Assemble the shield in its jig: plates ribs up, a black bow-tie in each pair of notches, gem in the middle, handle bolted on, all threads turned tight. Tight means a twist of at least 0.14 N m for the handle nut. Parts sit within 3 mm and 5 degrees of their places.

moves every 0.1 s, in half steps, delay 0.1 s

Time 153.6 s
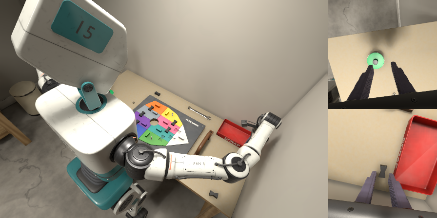C550 R625709353500600500550500587032e570640301 L422690465500600500558500582046e351630439

R499500502
hold
R500504500
R500522500
R499542502500502500500
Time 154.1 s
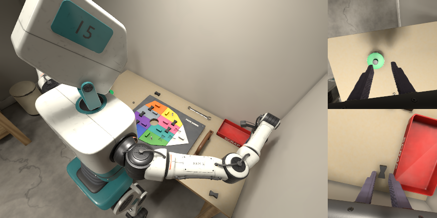C550 R625710353500600500550500587032e570641301 L422690465500600500558500582046e351629439

R499548502
R500542500
R500524500
hold
hold
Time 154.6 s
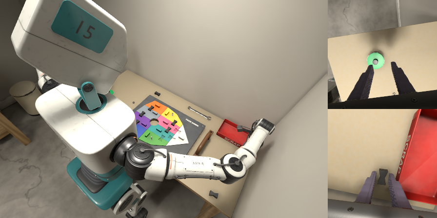C550 R625720354500600500551500586032e570645302 L422690465500600500558500582046e351629439

R500500500500500500468
hold
hold
hold
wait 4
R500480500
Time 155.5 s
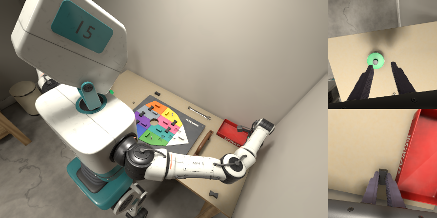C550 R625720354500600500551500586018e570645302 L422690465500600500558500582046e351629439

R500456500
R492422501500504500500e504464485
R478402503499510502500
R444410508499524502500
R409438515499538502500
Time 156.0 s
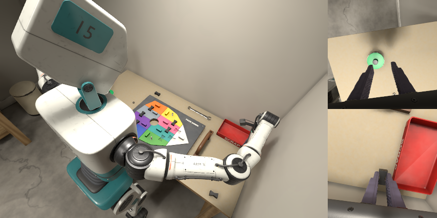C550 R623704354500600500554500584018e571638299 L422690465500600500558500582046e351630439

R387468518500548500500
R377490521500554503500
R373502523500554503500
R373502523500554503500
R372502521500554503500
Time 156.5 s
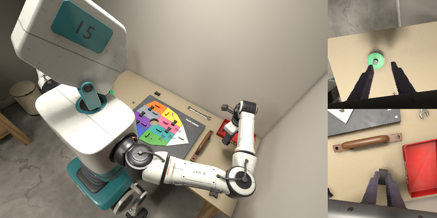C550 R593696359501600500584499554018e569636288 L422690465500600500558500582046e351630439

R372502521500554503500
R373502523500554503500e504498515
R373502523500554503500
R370502523500554503500
R372502521500554503500
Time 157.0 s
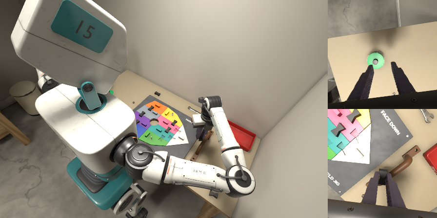C550 R559696365501600500600499507018e570637290 L422690465500600500558500582046e351629439

R373502523500554503500
R376502522500554503500
R382510521499552502500e497508588
R391524519499548502500e489512592
R419548515500536503500e487526565
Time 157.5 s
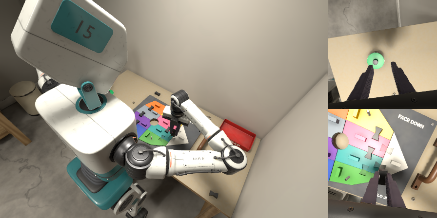C550 R526697370501600500591499458018e570639311 L422690465500600500558500582046e351629439

R451564508502522501500
R478560503502512501500
R493548500
R502526501
hold
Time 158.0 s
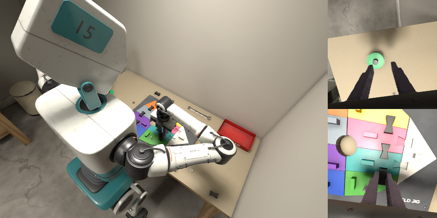C550 R513711372500600500581500442018e567647320 L422690465500600500558500582046e351630439

R500500500
hold
hold
R500506500
R500510500
hold
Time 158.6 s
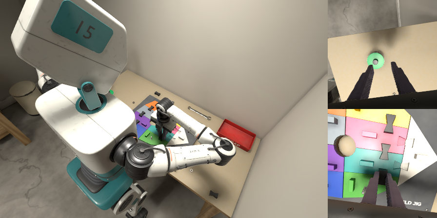C550 R513712372500600500581500442018e567648320 L422690465500600500558500582046e351630439

hold
R500506500
R500512500
R500520500
R498526499
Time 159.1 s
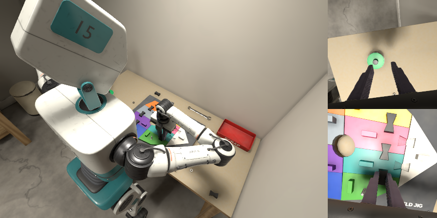C550 R513714372500600500581500442018e567648320 L422690465500600500558500582046e351629439

R500524500
R500522500
R498512499
R498502499
R498500499
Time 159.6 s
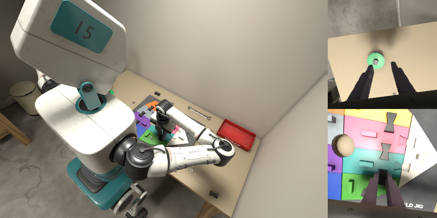C550 R513714372501600501581500442018e567649320 L422690465500600500558500582046e351630439

hold
hold
hold
R500500500500500500510
hold
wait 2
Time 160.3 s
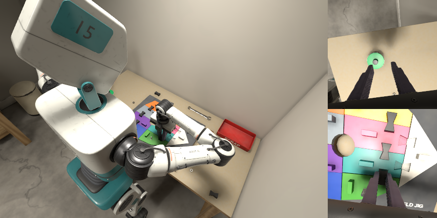C550 R513714372500600500581500442019e567649320 L422690465500600500558500582046e351630439

R500496500
R500480500
R504462495500500500522
R528454469500498500500
R554456438499494502500
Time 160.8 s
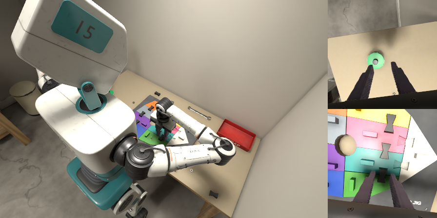C550 R513710372500600500581500442048e567647320 L422690465500600500558500582046e351630439

R572474417499492502500
R581492405500492500500
R583500402498492499500
R583500402498492499500
R585500403498492499500
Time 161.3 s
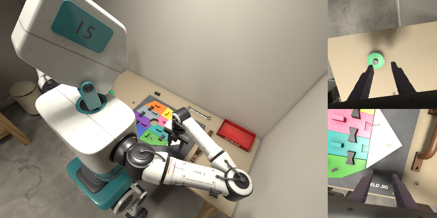C550 R532704350500600501585500447050e568640284 L422690465500600500558500582046e351630439

R583500402498490499500
R583500402498490499500
R586500402498492499500e421468401
R586500402500492500500e423480423
R583502405500490500500
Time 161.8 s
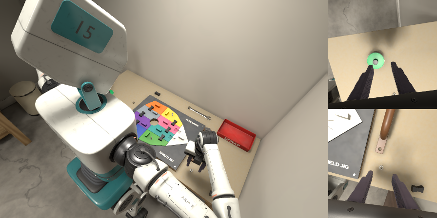C550 R555704324500600500589500454050e549630249 L422690465501600500558500582046e351629439

R579506407498490499500
R571512415498492499500
R550522440
R530528467498496499500
R512520487
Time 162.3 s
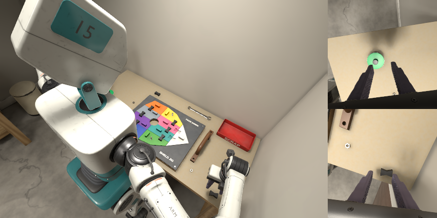C550 R574707301499600501592501460050e536626238 L422690465500600500558500582046e351629439

hold
hold
hold
hold
hold
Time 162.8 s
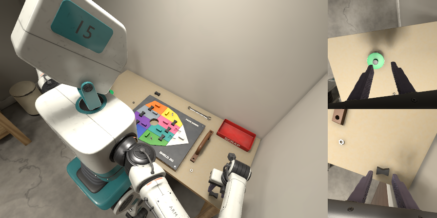C550 R576709299500600500592500462050e536626238 L422690465500600500558500582046e351629439

R502522501
R502544501
R500550500
R500542500
R500524500
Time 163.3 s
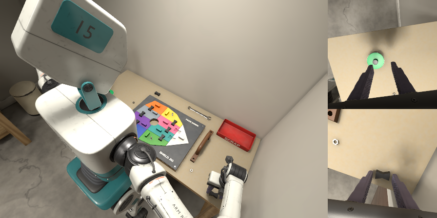C550 R576718300500600500592500462050e538626239 L422690465500600500558500582046e351629439

R500508500
hold
R500500500500500500460
R500500500500500500460
R500500500500500500460
hold
R500498500500500500490
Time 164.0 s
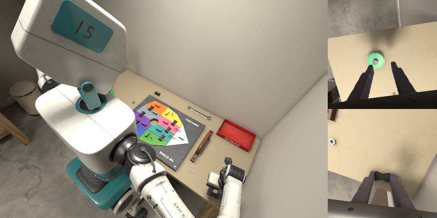C550 R576720300500600500592500462037e539626240 L422690465500600500558500582046e351629439

R500498500500500500490
R500500500500500500490
hold
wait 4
R500480500e494506495
R499456502
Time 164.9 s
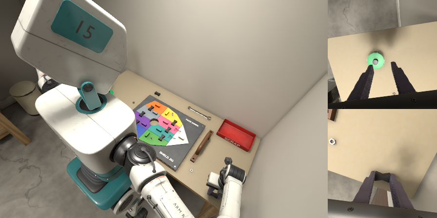C550 R576720300500600500592500462037e539626240 L422690465500600500558500582046e351629439

R494426515
R485408534500502500500
R468426566500506500500
R454456595499508502500
R449482612499508502500
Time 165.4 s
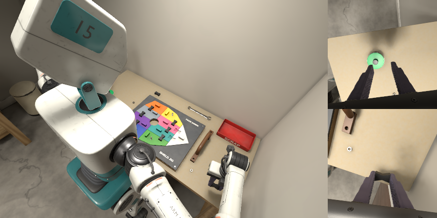C550 R573701307501600500591500460037e539627240 L422690465500600500558500582046e351629439

R448496616500508500500
R445500617502508501500
R447500615502508501500
R448500616502510501500e567524615
R447502618502510501500
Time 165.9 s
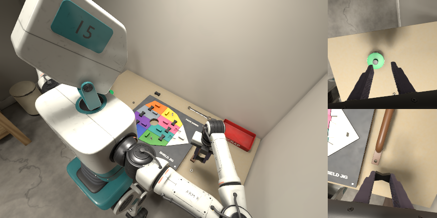C550 R558699338500600499588500453037e560634263 L422690465500600500558500582046e351629439

R445500617500508500500
R447502615500508500500
R448502613503508500500
R449508609503508500500
R456530592503506500500
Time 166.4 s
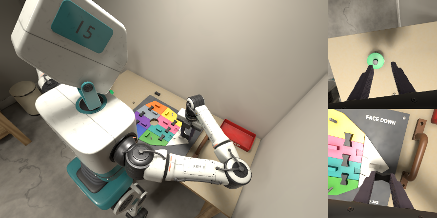C550 R544699369500600499584500446037e570640300 L422690465500600500558500582046e351629439

R469552569502506501500
R484556538
R494548515
R498528503
hold
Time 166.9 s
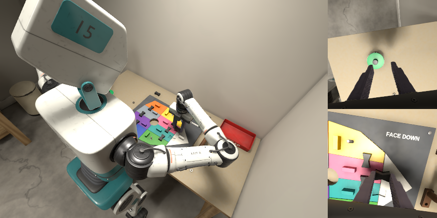C550 R536711385499600499581500442037e568646317 L422690465500600500558500582046e351629439

hold
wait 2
R500502497
R498506499501502498500
R500508500
R500508500500500500500
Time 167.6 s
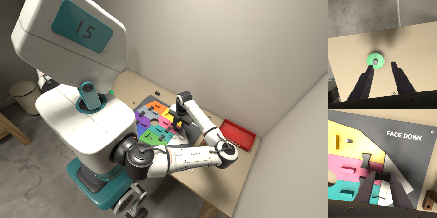C550 R536712385500600500581500442037e568647317 L422690465500600500558500582046e351629439

hold
hold
hold
R500498500e502492501
R500494500
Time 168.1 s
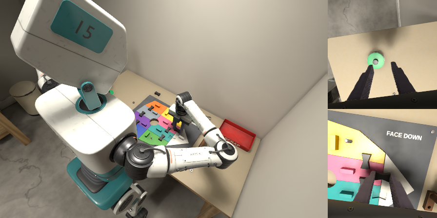C550 R536713385500600500581500442037e568647317 L422690465500600500558500582046e351629439

R500492500
hold
hold
hold
R501500498509500512500
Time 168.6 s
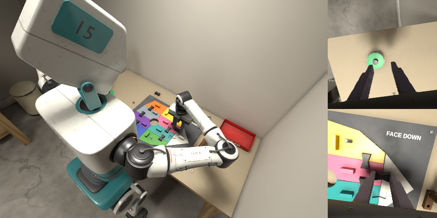C550 R536712385500600500581500442037e568646317 L422690465500600500558500582046e351630439

R500500497516500522500
R500502497512500517500
R501504498
R500504500
R500504500498500499500
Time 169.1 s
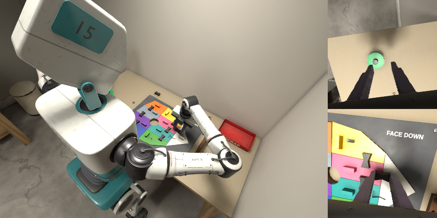C550 R536712385490599508581513442037e569647309 L422690465500600500558500582046e351630439

R500506500491500488500
R499506502484500481500
R499506502488500483500
hold
hold
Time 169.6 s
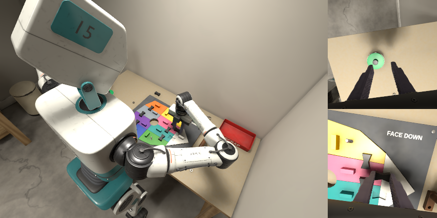C550 R536713385500600500581500442037e568647316 L422690465500600500558500582046e351630439

hold
hold
R501498498
R501494498
R501492498
hold
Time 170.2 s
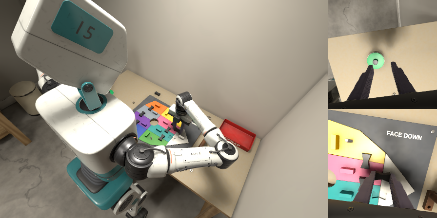C550 R536712385500600500581500442037e568646316 L422690465500600500558500582046e351630439

hold
R500500500
R500500500500500503500
R500500500508502513500
R502500501514502521500
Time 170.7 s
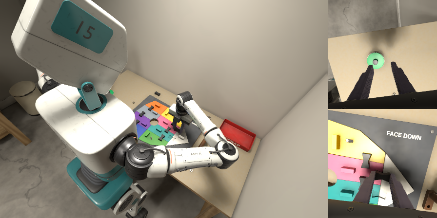C550 R536712385498600501581502442037e568646316 L422690465500600500558500582046e351630439

R501502498511500516500
R500506500
R497506500500500500500
R498504499500500497500
R498504499491500488500
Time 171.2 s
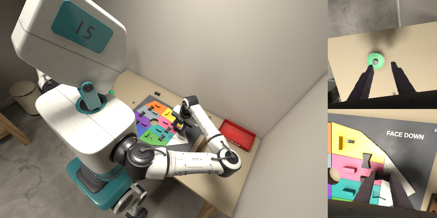C550 R536712385489599507580513442037e569647309 L422690465500600500558500582046e351630439

R498506499486500479500
R498504499488500483500
R500502500
hold
hold
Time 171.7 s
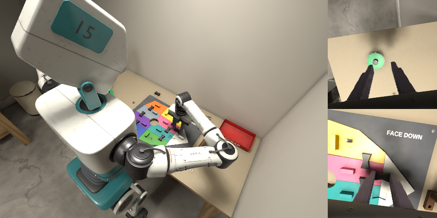C550 R536713385500600500581500441037e568647317 L422690465500600500558500582046e351630439

R501498498
R501492498
hold
R500496500
hold
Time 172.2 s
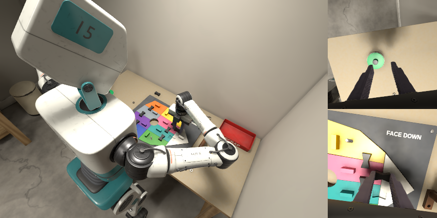C550 R536712385500600500581500441037e568647316 L422690465500600500558500582046e351630439

hold
R498500499509500512500
R500498497514500521500
R502502497512500517500
R501506498
R498506499
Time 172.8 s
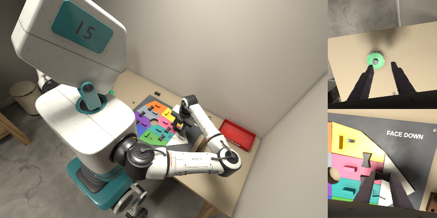C550 R536712384490599508580513442037e569647309 L422690465500600500558500582046e351630439

R498504499497500498500
R498506499490500487500
R498508499483500480500
R498504499486500485500
hold
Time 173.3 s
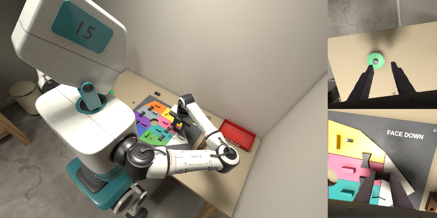C550 R536713385497600502581503442037e568647315 L422690465500600500558500582046e351630439

hold
R501506498
R501512498
R501522498
R500528497
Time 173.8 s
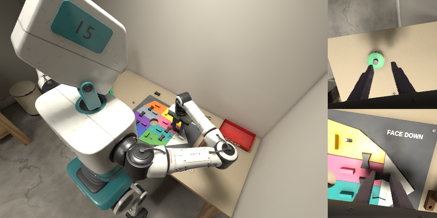C550 R536713385500600500581500441037e568647317 L422690465500600500558500582046e351630439

R500530497
R500528497
R500516497
R500506497
R500502497
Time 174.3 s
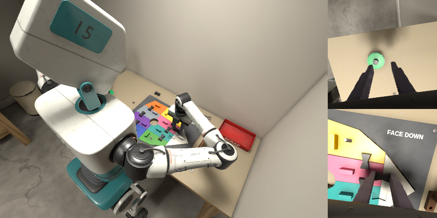C550 R536714385500600501581500441037e568648317 L421690465500600500558500582046e351630439

hold
R500502497500500500500
hold
hold
R500502497497500500510
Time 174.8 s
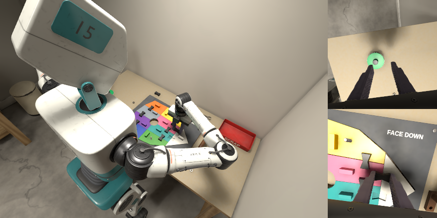C550 R536714385500600501581500441037e568648316 L422690465500600500558500582046e351630439

R500502497497500500509
hold
R500502497500500500500
R500498500
R500482500
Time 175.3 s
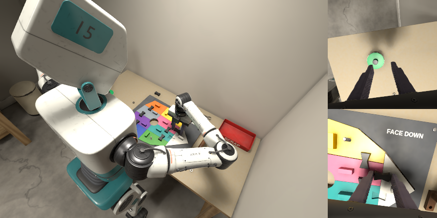C550 R536714384500600500581500441047e568648316 L422690465500600500558500582046e351630439

R502466501e503478502
R501472506
R502488507500498500500
hold
hold
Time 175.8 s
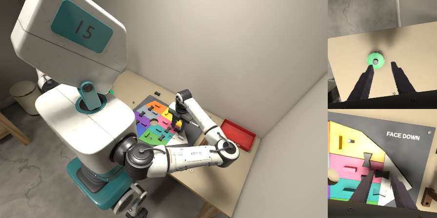C550 R536709385500600500581500442046e568645317 L422690465500600500558500582046e351629439

hold
R500500500500500500460
R500500500500500500460
R500500500500500500460
hold
R500500500500500500466
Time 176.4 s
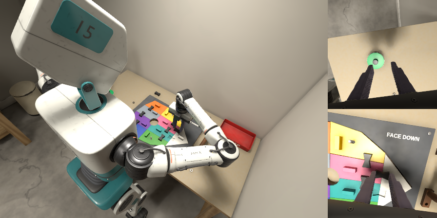C550 R536709385500600500582500442024e568645317 L422690465500600500558500582046e351629439

hold
hold
hold
hold
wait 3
R500510500
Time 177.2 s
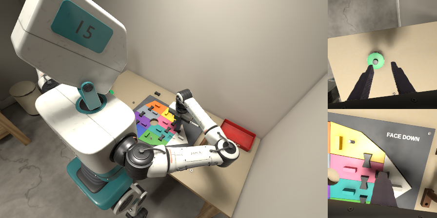C550 R536709385500600500582500442000e568645317 L422690465500600500558500582046e351629439

R500518500
R499518502
R499514502
R500520500
R500530500
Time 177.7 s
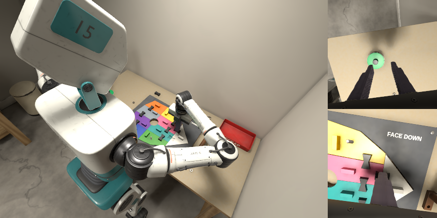C550 R536712385500600500582500442000e568646317 L422690465500600500558500582046e351629439

R500534500
R500532500
R500520500
R500508500
R500504500
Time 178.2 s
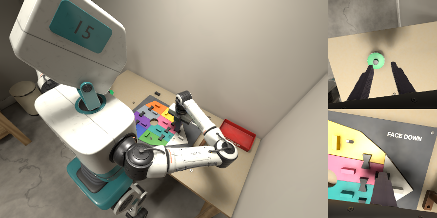C550 R536712385500600500582500442000e568646317 L421690465500600500558500582046e351629439

R500504500500500500500
hold
hold
R500486500 L519504502500500500486
R501462498 L542508501498500499500
R511426496 L572514501497500498500
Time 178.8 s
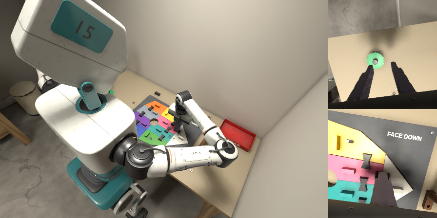C550 R536711385500600500582500442000e568646318 L423690465501600500558500582046e352629440

R522406484 L597518500496500495500
R549418464 L612520501496500495500
R577444443 L619520501498500493500e593494539
R594472431 L622520501496500492500e598494533
R599492427 L622520501496500492500
